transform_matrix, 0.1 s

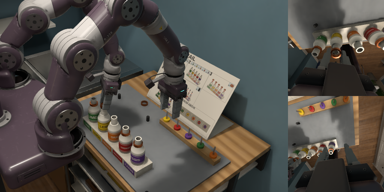R 453 -211 1133, 0 0 -100, -4 -100 0, 53. L 365 75 1028, -20 7 -98, -35 -94 0, 34. Base. Camera -188 -831 1806, 53 63 -57, 78 -62 4
right matrix: 0.999 -0.045 -0.001 0.453 -0.045 -0.999 -0.003 -0.211 -0.001 0.003 -1.000 1.133; gripper: 0.053
left matrix: 0.916 -0.348 -0.199 0.365 -0.340 -0.937 0.074 0.075 -0.212 0.000 -0.977 1.028; gripper: 0.034
base: 0.000 0.000 0.000

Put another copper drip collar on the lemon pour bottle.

right matrix: 0.999 -0.045 -0.001 0.453 -0.045 -0.999 -0.004 -0.211 -0.001 0.004 -1.000 1.133
left matrix: 0.916 -0.348 -0.199 0.362 -0.340 -0.937 0.074 0.076 -0.212 0.000 -0.977 1.025; gripper: 0.000
